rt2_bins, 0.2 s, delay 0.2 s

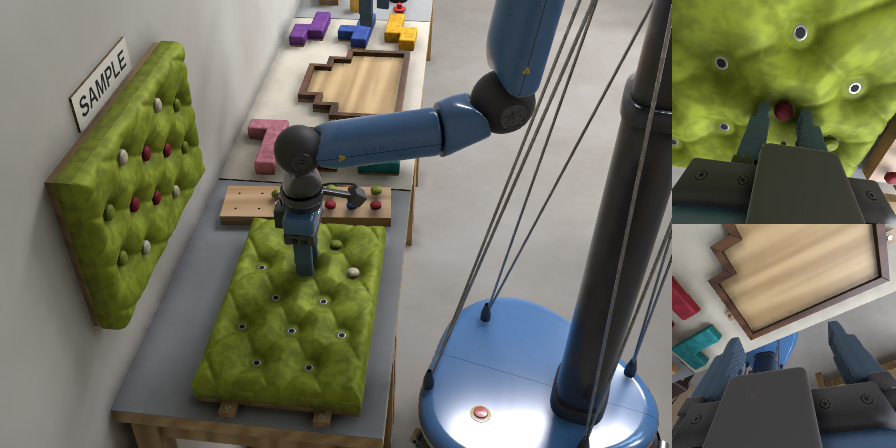R 506 -259 219, 0 0 -100, 0 -100 0, 94. L 373 409 61, 0 0 -100, 26 -97 0, 32. Base. Camera -65 1231 886, 33 -71 -63, -92 -40 -3

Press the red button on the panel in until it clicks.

0 128 128 128 128 128 128 0 128 128 128 128 128 128 254 128 128 128
